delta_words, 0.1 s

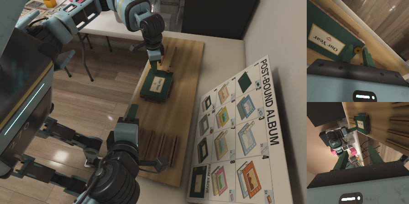R -68 416 241, 6 41 91, -10 91 -40, 60. L -18 557 592, -1 100 1, -17 -1 98, 30. Camera 1436, -3 81 58, 100 4 0

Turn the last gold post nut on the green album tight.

R right 0 L right 0 ccw 28
